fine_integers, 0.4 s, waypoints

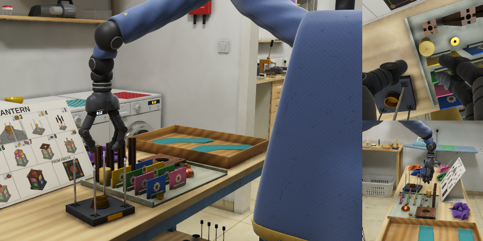R 788 -12 148, -1 0 -100, -35 -94 1, 48, tips 0 -36 177, 15 34 178, -15 34 178. Camera -242 975 506, 58 -79 -19, -80 -59 2
78781,-1220,14843,30873,-5516,-144,4769,0,-3603,17687,1517,3435,17802,-1517,3398,17795

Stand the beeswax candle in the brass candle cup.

79895,-2492,10581,31253,-2804,-22,4789,0,-3616,17686,1517,3442,17796,-1517,3405,17789
